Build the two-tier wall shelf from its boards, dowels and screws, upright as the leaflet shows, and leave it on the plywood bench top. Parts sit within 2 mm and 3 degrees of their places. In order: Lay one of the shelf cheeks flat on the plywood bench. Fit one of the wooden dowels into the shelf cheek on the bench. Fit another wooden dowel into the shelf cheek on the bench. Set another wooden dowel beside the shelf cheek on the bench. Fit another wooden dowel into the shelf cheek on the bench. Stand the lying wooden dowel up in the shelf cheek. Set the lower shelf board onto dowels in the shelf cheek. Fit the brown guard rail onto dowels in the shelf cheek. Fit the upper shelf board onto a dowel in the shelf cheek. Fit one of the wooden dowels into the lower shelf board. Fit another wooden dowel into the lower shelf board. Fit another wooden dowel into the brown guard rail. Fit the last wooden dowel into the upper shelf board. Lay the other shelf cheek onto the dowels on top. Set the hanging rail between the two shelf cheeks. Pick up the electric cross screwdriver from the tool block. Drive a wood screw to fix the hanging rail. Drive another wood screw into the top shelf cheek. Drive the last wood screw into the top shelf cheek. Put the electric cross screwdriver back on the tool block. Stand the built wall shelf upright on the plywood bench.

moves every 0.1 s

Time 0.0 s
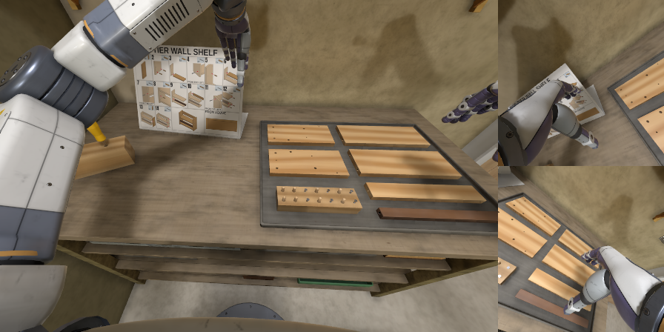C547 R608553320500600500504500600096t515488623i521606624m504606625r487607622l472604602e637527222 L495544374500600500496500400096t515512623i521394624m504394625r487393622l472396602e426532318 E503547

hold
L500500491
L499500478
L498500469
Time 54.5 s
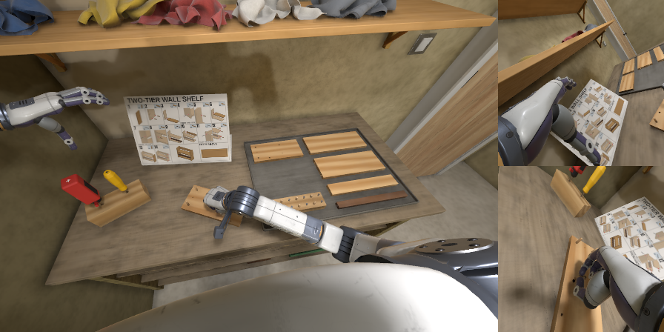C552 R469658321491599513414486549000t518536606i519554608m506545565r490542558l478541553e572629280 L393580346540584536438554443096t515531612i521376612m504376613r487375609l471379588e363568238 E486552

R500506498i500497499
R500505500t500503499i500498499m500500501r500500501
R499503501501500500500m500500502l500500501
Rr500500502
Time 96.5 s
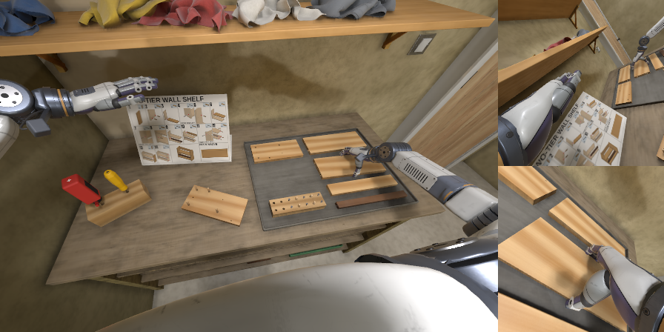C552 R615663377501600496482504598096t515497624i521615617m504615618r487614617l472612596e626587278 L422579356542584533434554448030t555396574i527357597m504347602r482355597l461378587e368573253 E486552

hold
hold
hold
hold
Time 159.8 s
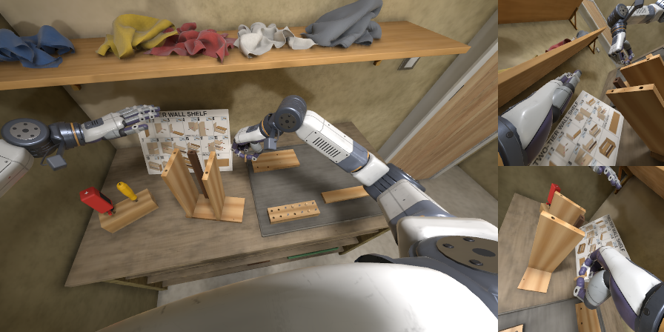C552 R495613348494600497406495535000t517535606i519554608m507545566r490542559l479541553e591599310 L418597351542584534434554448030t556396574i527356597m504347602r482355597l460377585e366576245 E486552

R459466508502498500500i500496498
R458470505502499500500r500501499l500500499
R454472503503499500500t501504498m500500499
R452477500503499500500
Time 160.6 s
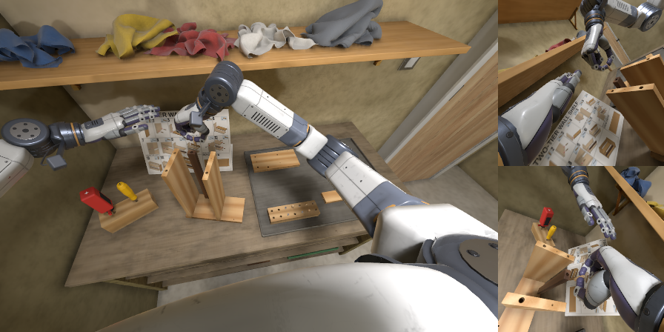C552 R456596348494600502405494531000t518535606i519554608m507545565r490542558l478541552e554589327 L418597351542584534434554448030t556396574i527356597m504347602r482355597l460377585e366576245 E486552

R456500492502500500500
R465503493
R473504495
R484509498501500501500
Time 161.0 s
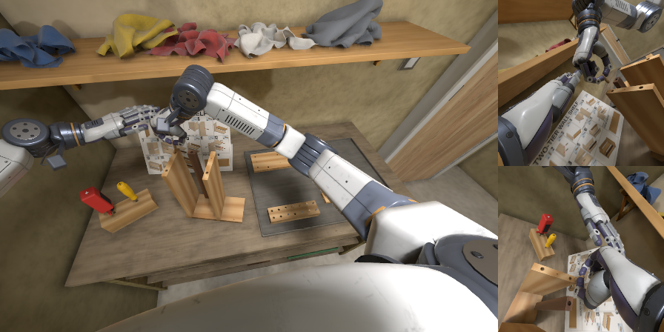C552 R442597346495600503405494531000t518535606i519554608m507545565r489542558l478541552e541587326 L418597351542584534434554448030t556396574i527356597m504347602r482355597l460377585e367576245 E486552

R492514499
R498513500
R500506500
hold
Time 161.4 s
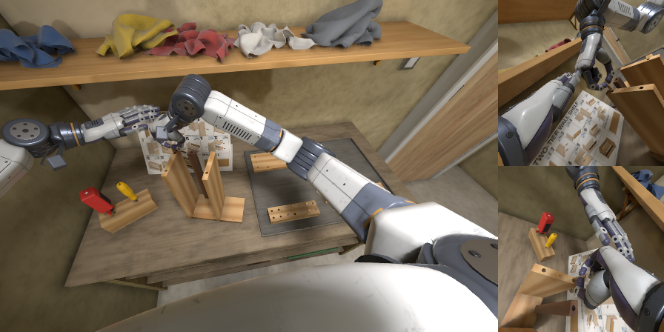C552 R441601346494600504405493531000t518535606i519554608m507545565r489542558l478541552e540590325 L418597351542584534434554448030t556396574i527356597m504347602r482355597l460377585e366576245 E486552

hold
R500503499505500500500
R500506499508500500500
R500508499507500500500
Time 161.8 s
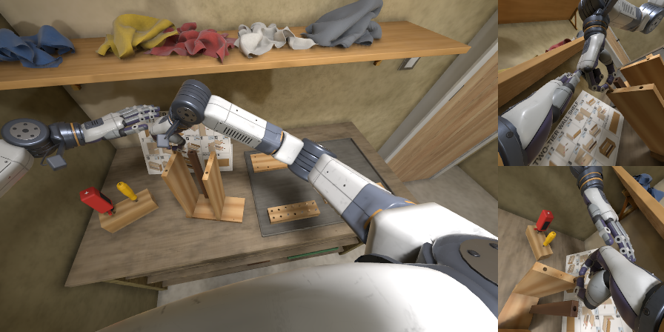C552 R441603346494599511405491530000t518535606i519554608m507545565r489542558l478541552e541590325 L418597351542584534434554448030t556396574i527356597m504347602r482355597l460377585e366576245 E486552

R500507500
R500504500
R500503500
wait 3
Rt500502500i500498499
Rt501500500i500499500
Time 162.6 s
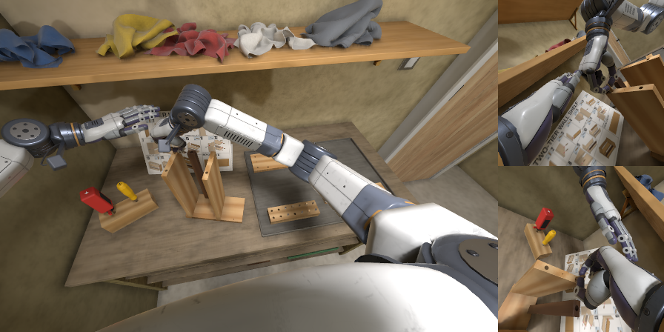C552 R441604346494599513405490530000t518535606i519554608m507545565r489542558l478541552e541591325 L418597351542584534434554448030t556396574i527356597m504347602r482355597l460377585e366576245 E486552

Rt500498500i500502500
Rt500495500i500504500
Rt500492502i499511500m500500502r500500502l500500502
Rt500495501m500499505r500500503l500499504
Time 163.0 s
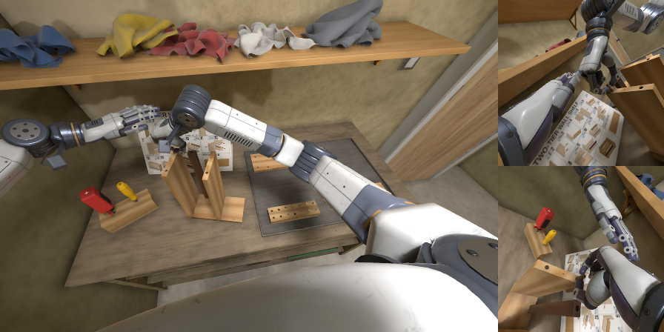C552 R441604346494599512405491530006t518530606i519559608m507545565r490542558l478541553e541592324 L418597351542584534434554448030t556396574i527356597m504347602r482355597l460377585e366576245 E486552

Rt500499500i499505500m500500506r500500504
Rm499500506r500498505l500500503
R500494500l500500502
R500484500m500499503r500499503
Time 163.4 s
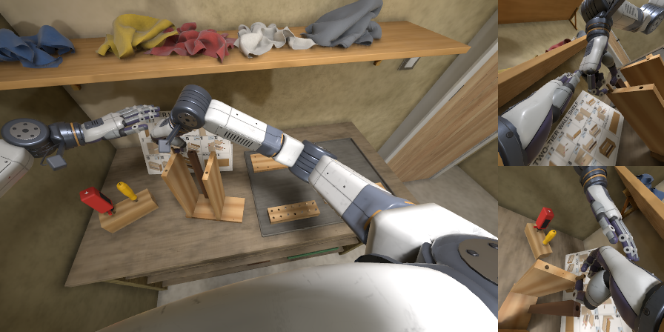C552 R441604346494599512405491530010t518529606i518564608m506544573r490540564l478540557e541591325 L418597351542584534434554448030t556396574i527356597m504347602r482355597l460377585e366576245 E486552

R507476501499500501500r500500502l501500501
R521473502497500502500m500500501l501500501
R536481504494499504500 L503501500499498500500
R546494505492499505500l500499501 L507501500498495500500
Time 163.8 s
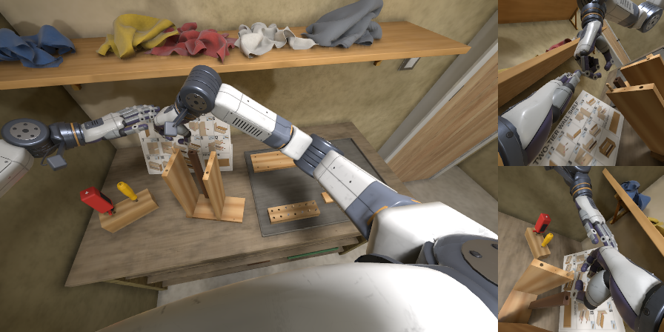C552 R448594347491599508405489530009t518529606i518564608m506543574r490540566l478540558e547589327 L418598351542584534434554448030t556396574i527356597m504347602r482355597l460377585e367576245 E486552

R552507506492500506500 L513502500497491500500
R552514505493501506500 L517503500496486499500
R550518504494501505500 L520505499495484499500
R548522503495502505500 L520505498495483499500
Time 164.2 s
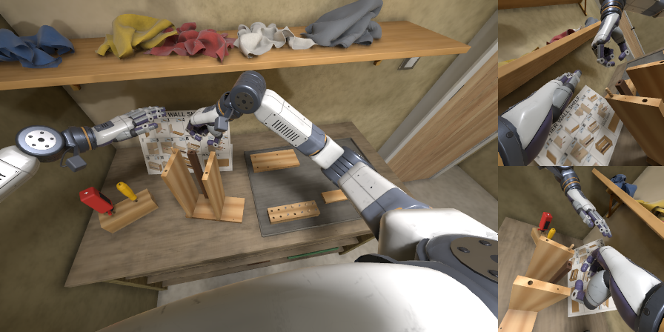C552 R469599348483598499407484532009t518529606i518564608m506543574r490540566l478539559e567596321 L424599351537586536445551434030t556396574i527356597m504347602r482355597l460377585e365573242 E486552

R545524502496503504500 L520504499495484499500
R541526501497503504500 L519503499495485498500
R538527500498504503500 L519503499495485498500e502504505
R538531499498506502500 L520505499495484498500e505515507
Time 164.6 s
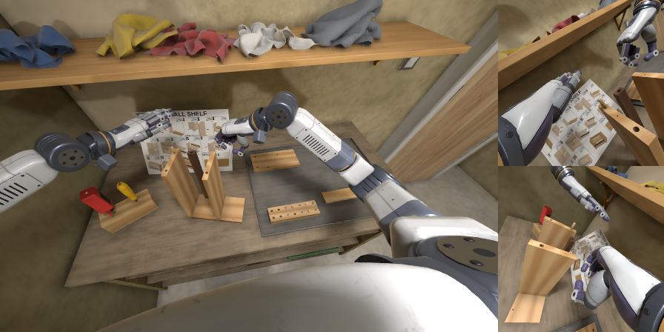C552 R486609349476597495410480537009t518529606i518564608m506543574r490540566l478539559e586603310 L432601350530588537462546420030t556396574i527356597m504347602r482355597l460377585e364569244 E486552

R538533497499507501500 L519505500495483499500
R538535496500508501500 L519504501495483499500
R537536495500509500500 L520504501495483499500
R536536494500510499500 L520504501495483499500
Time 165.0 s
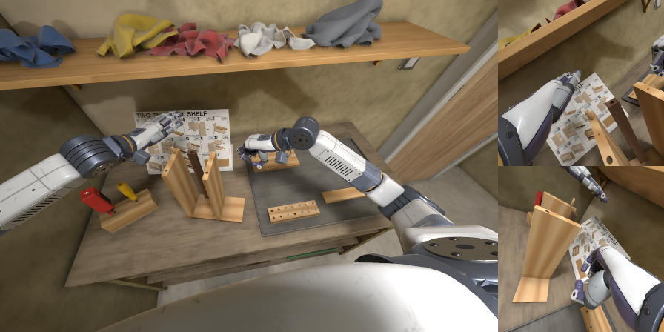C552 R502623347475597498415479548009t518529606i518564608m506543574r490540566l478539559e602605296 L440603350523590536484541410030t556396574i527356597m504347602r482355597l460377585e368578250 E486552

R536537492500510498500 L519506500496484499500
R535538490500511497500 L516513500496486499500
R535536489500512496500 L512517500497490500500
R535536488500513495500 L506512500
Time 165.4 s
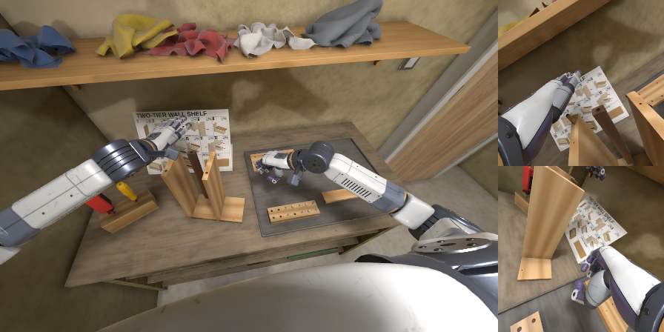C552 R517639344478598501423482561009t518529606i518564608m506543574r490540566l478539559e613604282 L446607350518592536503536407030t556396574i527356597m504347602r482355597l460377585e375586257 E486552

R535535487499513494500
R535534486498514493500 L499500500500500500500
R535532485498514492500
R536531485498514491500 L500500500
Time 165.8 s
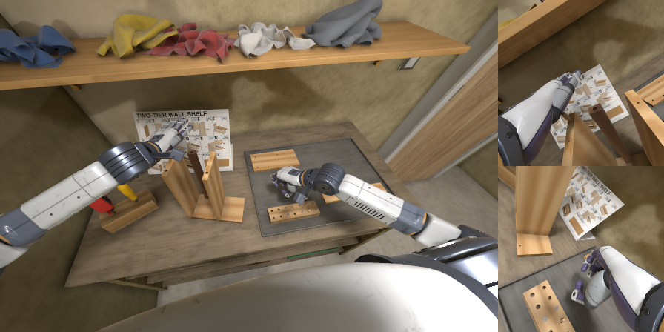C552 R532653338488599503435490575009t518529606i518564608m506543574r490540566l478539559e620602270 L447608351517592536504535407030t556396574i527356597m504347602r482355597l460377585e376587257 E486552

R535530486497514492500e505503471
R530528487497512493500
R523526490498509494500
R513525494499505496500
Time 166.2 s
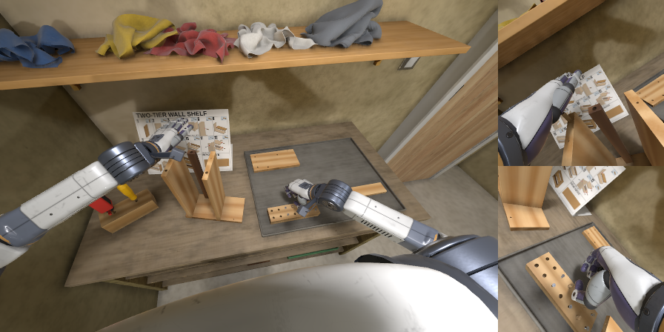C552 R545664333498600501448498585009t518529606i518564608m506543574r490540566l478539559e621603259 L447608350517592536504535407030t556396574i527356597m504347602r482355597l460377585e375587257 E486552

R506522498499503498500
R502513499
R500504500500500499500
hold
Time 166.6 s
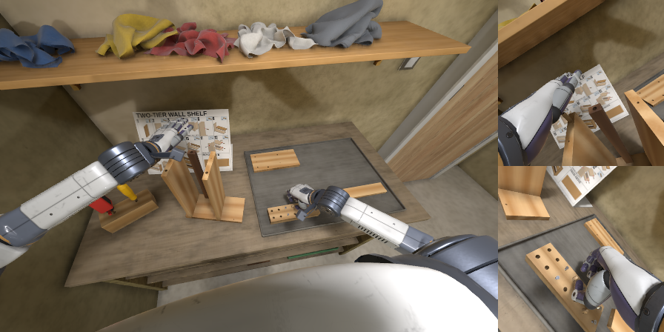C552 R547670332500600500450500587009t518529606i518564608m506543574r490540566l478539559e620605257 L447608350517592535504535407030t556396574i527356597m504347602r482355597l460377585e375587257 E486552

hold
R500504500
R499508501
R499510501
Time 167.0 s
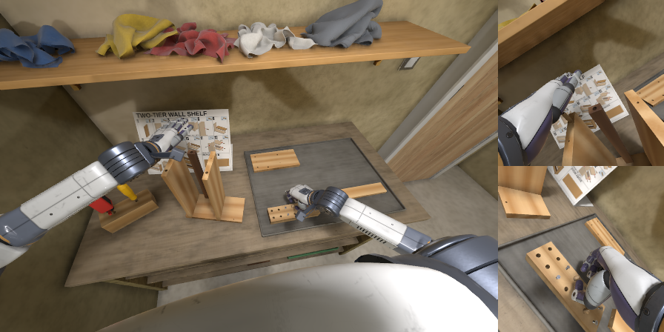C552 R546672332500600500450500586009t518529606i518564608m506543574r490540566l478539559e619606257 L447608350517592535504535407030t556396574i527356597m504347602r482355597l460377585e375587257 E486552

R499510500501500500500
R500510500
R500509500
hold
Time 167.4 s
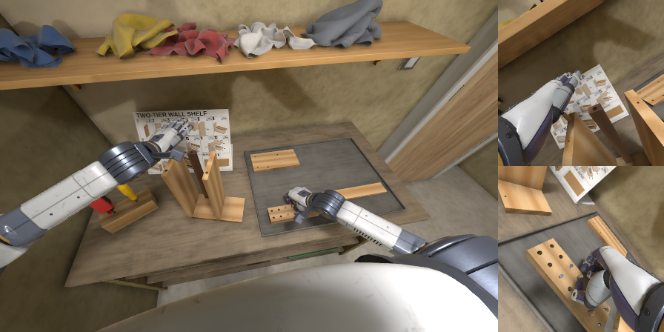C552 R546676332500600501450500586009t518529606i518564608m506543574r490540566l478539559e617608256 L447608351517592535503535407030t556396574i527356597m504347602r482355597l460377585e375587257 E486552

R499502500
hold
hold
hold
Rt500505500i501495500
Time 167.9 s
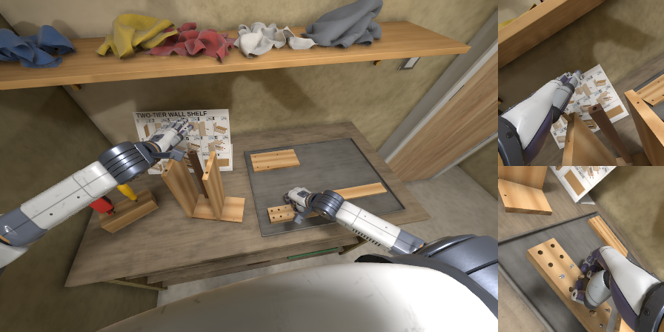C552 R546676332500600501450500586009t518529606i518564608m506543574r490540566l478539559e617608256 L447608350517592535503535407030t556396574i527356597m504347602r482355597l460377585e375587257 E486552

hold
Ri501495500
Rt500502500i500495500
Ri500495500
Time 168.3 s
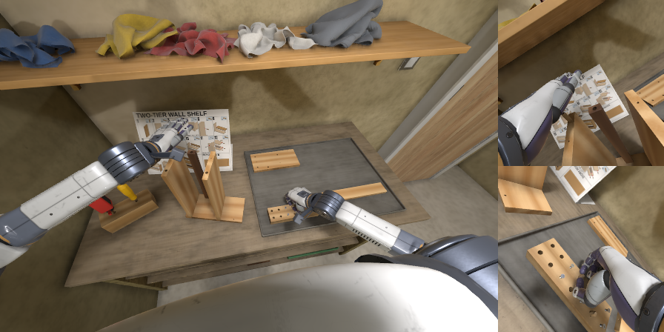C552 R546676332500600501450500586001t518535606i519557608m506543574r490540566l478539559e617608256 L447608350517592535503535407030t556396574i527356597m504347602r482355597l460377585e375587257 E486552

Rt499502500i500495500
Rt500503500i501495499
Rt500499499i500499499
Rt501501498i501497498m500500498r500500498l501500499
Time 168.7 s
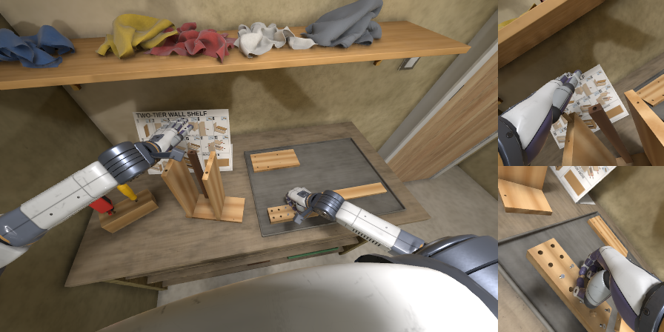C552 R546676332500600501450500586000t517534606i519555608m506543574r490540566l478539559e617608256 L447608350517592535503535407030t556396574i527356597m504347602r482355597l460377585e375587257 E486552

Rt501502498m500500497r500500497l501501497
R501498500t500504499m500500497 L500503500
R501495500i500497499m500500497r500500497l501501498 L500507500
R500491500m500500497r500500497l500500498 L501512500
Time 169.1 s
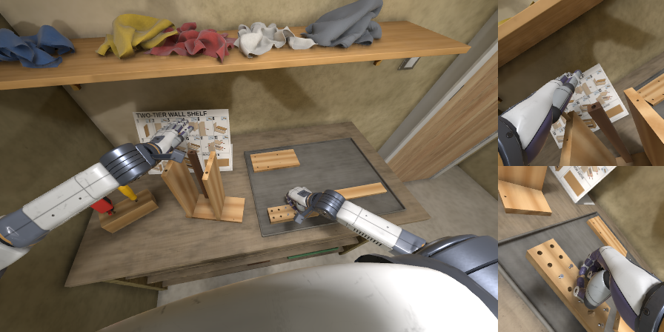C552 R546675332500600501450500586000t517535606i519554608m506544570r490540562l479540556e618608256 L447610351517592535504535407030t556396574i527356597m504347602r482355597l460377585e376587257 E486552

R500489500i500496498m500500497l500500498 L501514500
R500486500t501504498m500500497r500500497l500500498 L500514500e501503498
R500483500m500500497r500501498l500501498 L500513500
R499482500r500501498 L499515500
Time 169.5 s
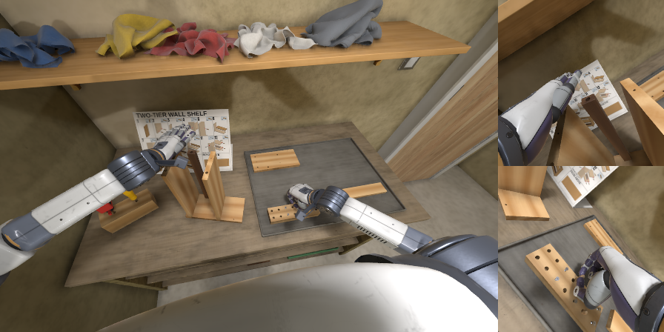C552 R546669332500600501450500586000t518535606i519554608m506544566r490541559l478541553e619606257 L447616351517592536503535407030t556396574i527356597m504347602r482355597l460377585e376589256 E486552

R499485500m500501498 L500517500
R497485501499499501500 L500519500
R493483502498497501500r500501499l501500499 L501524500
R485480504497495502500 L500530500
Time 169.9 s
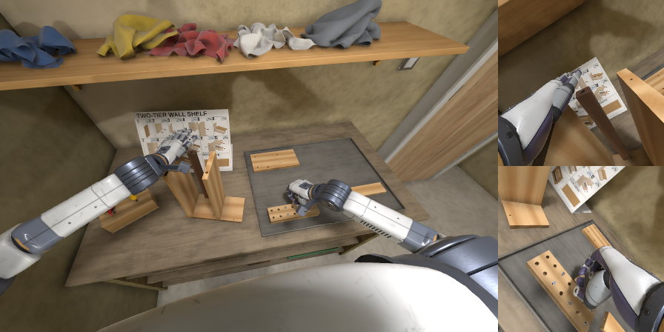C552 R544662333499600499448500585000t518535606i519554608m506545565r490542558l479541552e621603261 L447621352517592536503536407030t556396574i527356597m504347602r482355597l460377585e377592256 E486552

R475477507496492504500 L500534499
R466474510495489505500 L500536499
R461473512494487505500 L503534500
R511510500501504499500 L500502504
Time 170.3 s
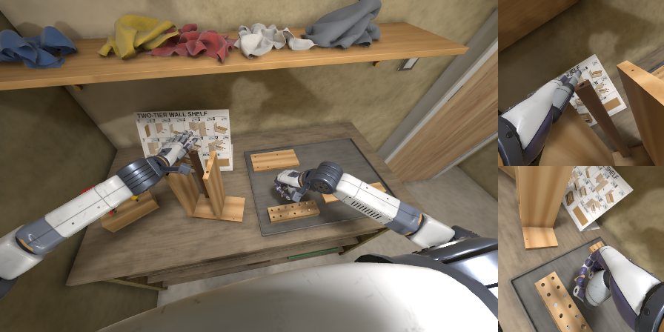C552 R531651336493600493436501577000t518535606i519554608m506545565r490542558l479541552e617604273 L446623352517592534503534406029t555396574i527356597m504347602r482355597l460377585e377593256 E486552

R527521497503509497500 L500501504501499500500
hold
L502503499503500500500
hold
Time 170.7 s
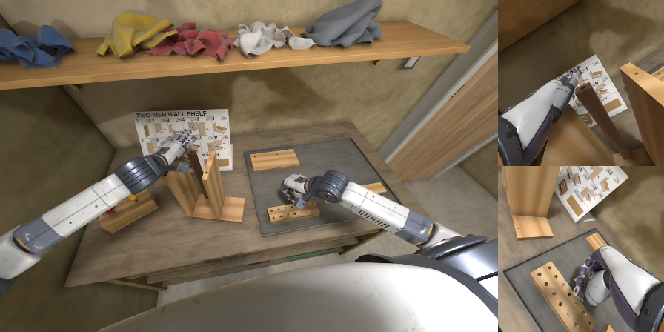C552 R539657334496600496443501582000t518535606i519554608m506545565r490542558l479541552e621602266 L446622352518592535503535406030t556396574i527356597m504347602r482355597l460377585e377592255 E486552

R492495502499497501500 L501497498
R473482507496491503500 L504480495501500501500
R458469511494486505500 L502465493502502502500e492483502
R455463510494484506500e474511540 L493460495503507502500e485473496
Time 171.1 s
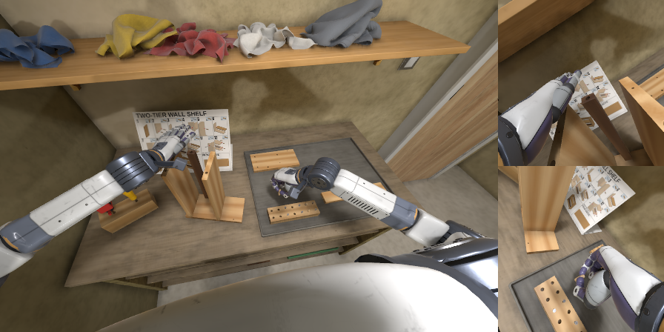C552 R526649336492599490432502573000t518535606i519554608m506545565r490542558l479541552e616605274 L446613350517592536500537407030t556396574i527356597m504347602r482355597l460377585e375590255 E486552

R459463508495485505500 L484468498504512501500
R463462506496486504500 L480480499505516501500
R466460506497487504500 L479489500505517501500
R469459505498488503500 L479492500505518501500
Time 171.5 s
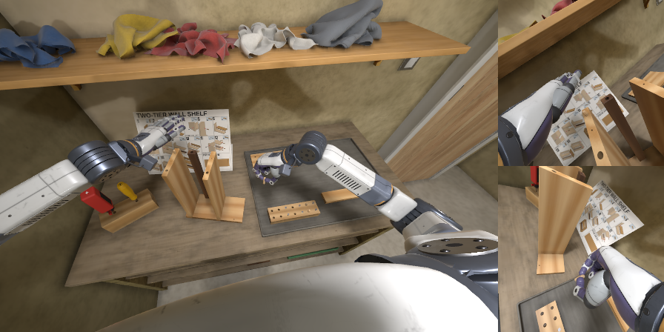C552 R512632339489598483419501558000t518535606i519554608m506545565r490542558l479541552e606607290 L439605350523590537479542412030t556396574i527356597m504347602r482355597l460377585e369579249 E486552

R470459504499489502500 L479492501505518501500
R472461502501491501500 L480493501505516501500
R472463500502492501500 L481494501504514500500
R473468498502493500500 L482494500504513500500
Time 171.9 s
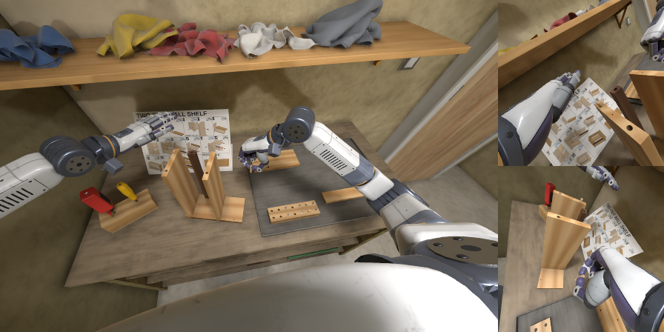C552 R500617339491598483412500547000t518535606i519554608m506545565r490542558l479541552e594605303 L431602350530588537459547422030t556396574i527356597m504347602r482355597l460377585e364568243 E486552

R472471497502494500500 L483494501504513501500
R470472496503495499500 L483495501504513501500
R464473494505495499500 L482494501504515501500
R457474492505495499500 L480493500505517501500
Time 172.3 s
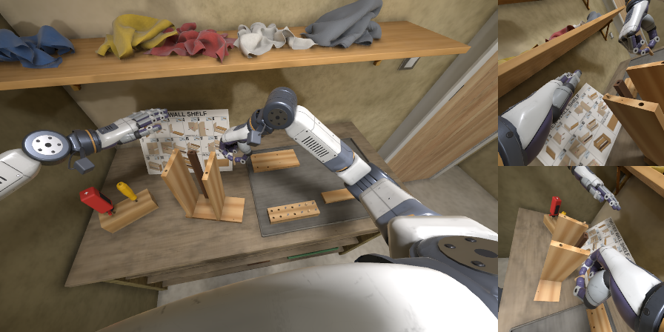C552 R486605337493599488408498540000t518535606i519554608m506545565r490542558l479541552e581602313 L424600350536586536444551434030t556396574i527356597m504347602r482355597l460377585e363568242 E486552

R452478491506496499500 L480492500506518501500
R450482490506497499500 L482493500505516501500
R450487490506497500500 L490496501503510501500
R449490490505497500500
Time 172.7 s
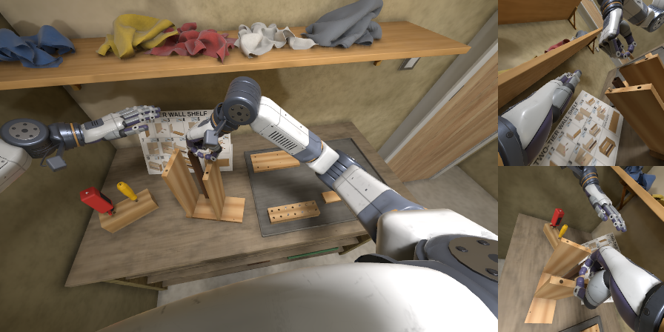C552 R466598333495600495406497535000t518535606i519554608m506545565r490542558l479541552e561598321 L418597350541584534433553449030t556396574i527356597m504347602r482355597l460377585e365573244 E486552

R450494490505497500500 L501500500
R451497489505498500500
R455499490505498501500
R462500492504499501500
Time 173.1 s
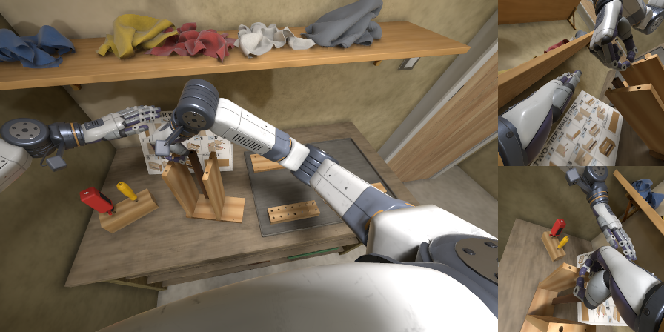C552 R446597329495600502405495532000t518535606i519554608m506545565r490542558l479541552e543594323 L418597350541585534433553449030t556396574i527356597m504347602r482355597l460377585e365573244 E486552

R472503495503499501500
R480506497502499501500
R490511498
R496513499
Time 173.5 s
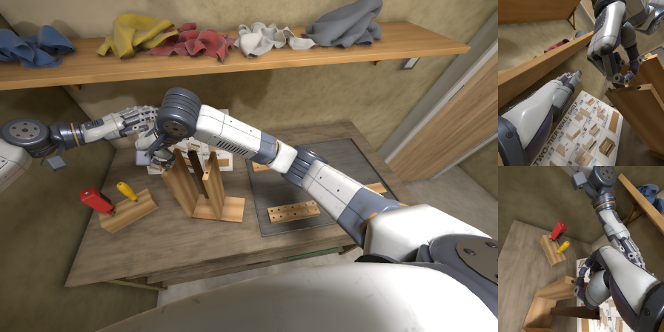C552 R439600328494600504405494531000t518535606i519554608m506545565r490542558l479541552e536594322 L418597350541585534433553449030t556396574i527356597m504347602r482355597l460377585e365573244 E486552

R499509500
hold
hold
R501503500501500501500
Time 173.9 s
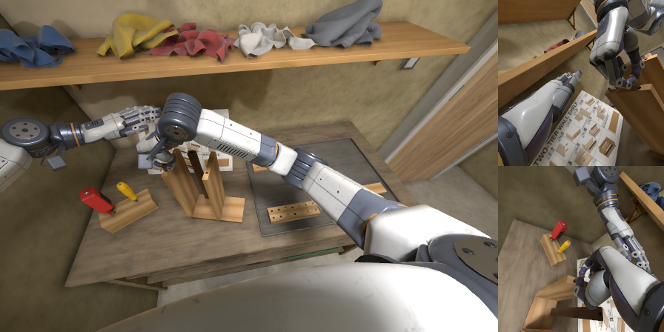C552 R438602328494600504405493531000t518535606i519554608m506545565r490542558l479541552e536595321 L418597350541585534433553449030t556396574i527356597m504347602r482355597l460377585e365573244 E486552

R502505501502500502500
R502507501
R501506501
R500505500
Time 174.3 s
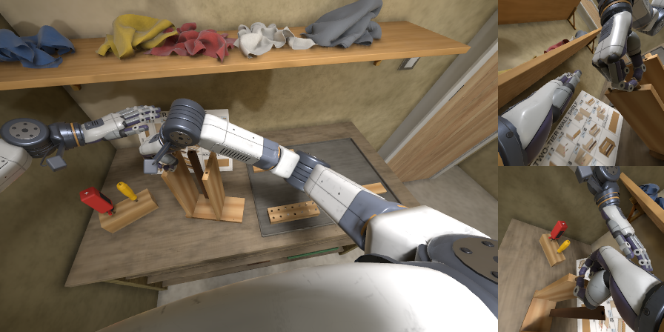C552 R439604328492600506405491530000t518536606i519554608m506545565r490542558l479541552e538597321 L418597350541585534433553449030t556396574i527356597m504347602r482355597l460377585e365573244 E486552

hold
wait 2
Rt500502500i500498499
Rt500501500i500499500
Rt500498500i500502500
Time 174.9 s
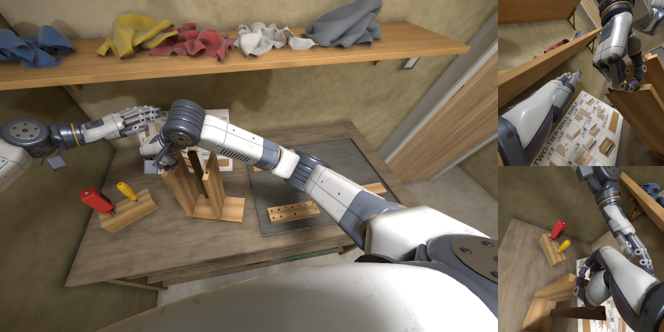C552 R439604328492600506405491530000t518535606i519554608m506545565r490542558l479541552e538597321 L418597350541585534433553449030t556396574i527356597m504347602r482355597l460377585e365573244 E486552

Rt500495500i499504500
Rt500491501i499510499m500500502r500500502l500499502
Rt500494501m500499505r500499504
Rt500499500m500499506l500499505
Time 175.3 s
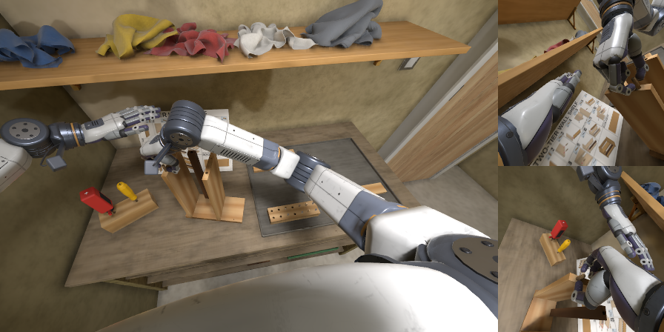C552 R439605328493600506405491530011t518528607i518564607m506544568r490541560l479540554e538597320 L418597350541585534433553449030t556396574i527356597m504347602r482355597l460377585e365573244 E486552

Rm500500506r500500504
R500494500m500500504l500499504
R500484500m500500503r500500502
R507475501499500501500r500500502
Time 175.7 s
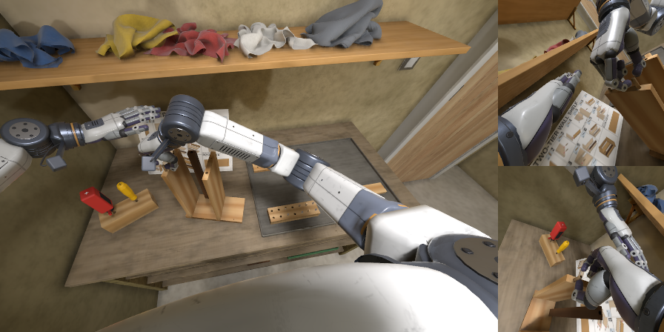C552 R439600328492600506405491530010t518530606i518565607m506544573r490541564l478539558e538596321 L418597350541585534433553449030t556396574i527356597m504347602r482355597l460377585e365573244 E486552

R521472503495500503500l501500501
R536480505491500506500r500499501e532501504 L502501499500498499500
R547494506488500508500r500499501e548511498 L507501497499495499500
R554505507486500508500 L512503493498491499500
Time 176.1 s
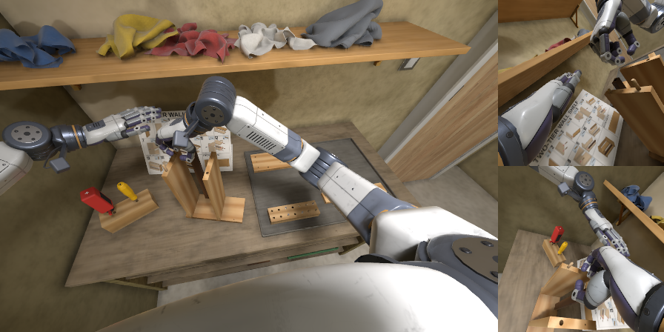C552 R454594330484598493406487532009t518530606i518565607m506544574r490540566l479539559e549596323 L420598349541585535436553445030t556396574i527356597m504347602r482355597l460377585e365573243 E486552

R555511506487499508500 L517503490497487499500
R552514505489499507500 L518504488497484498500
R550517504491499507500 L518504488497483497500
R545518504493499506500 L517505489498484497500
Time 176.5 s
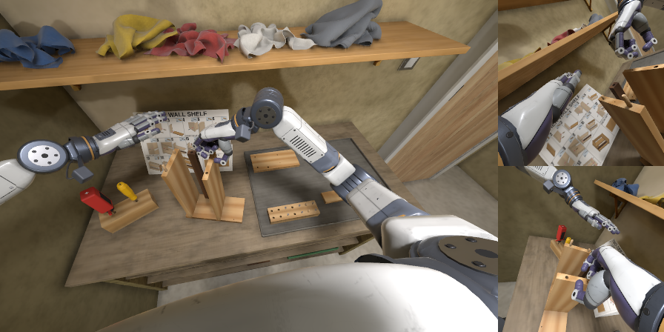C552 R475600332473594478408482533009t518530606i518565607m506544574r490540566l479539559e572605315 L426600345534585540452552430030t556396574i527356597m504347602r482355597l460377585e362567237 E486552

R538517504495499504500 L515503491498487498500
R531515503497499503500 L514503492498490498500
R530517502498499503500 L514504492498490498500
R535521501498499503500 L516505491497488498500
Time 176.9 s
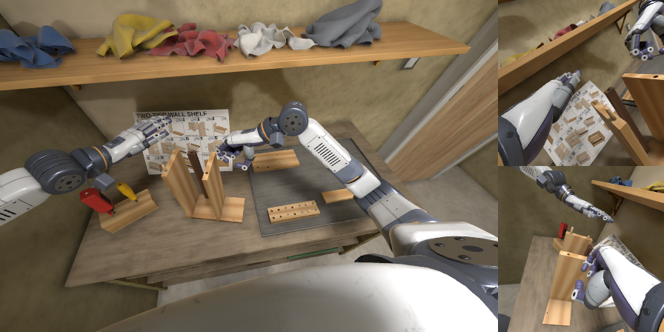C552 R489607332469591474408478533009t518530606i518565607m506544574r490540566l479539559e587608305 L433601341530585542465551422030t556396574i527356597m504347602r482355597l460377585e362565235 E486552

R540526501499500502500 L517503490497485498500e506532498
R543529500501500502500 L519503490498483497500
R543532499502501501500 L519504490498482497500
R542533498503501499500 L519504490498483498500
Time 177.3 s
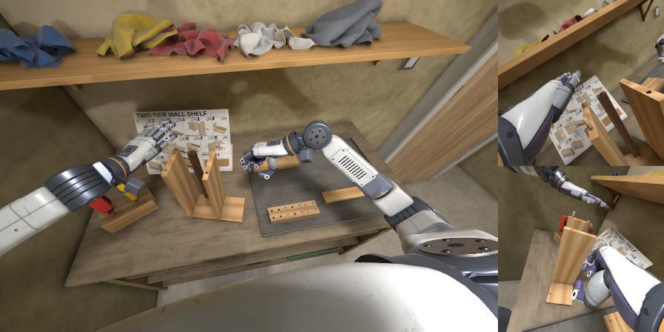C552 R506619333466591475409475533009t518530606i518565607m506544574r490540566l479539559e602608291 L440603337524586546486549414030t556396574i527356597m504347602r482355597l460377585e365578236 E486552

R540534498504502498500e529495465 L517506491497484498500
R539534497505503497500e527493465 L514513492498486498500
R538534496505504495500 L511517494498490499500
R538534496505504494500 L507513496499495500500
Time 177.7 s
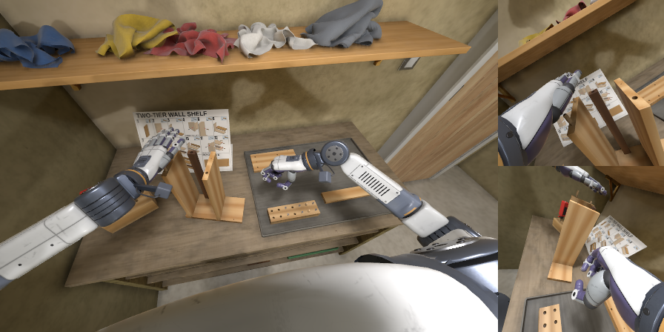C552 R523633332470594483409478536009t518530606i518565607m506544574r490540566l479539559e615605277 L445608334518587547503547412030t556396574i527356597m504347602r482355597l460377585e370589240 E486552

R539534496505505493500
R539534495505506492500 L500501500
R538533494505507491500
R539533495505508490500
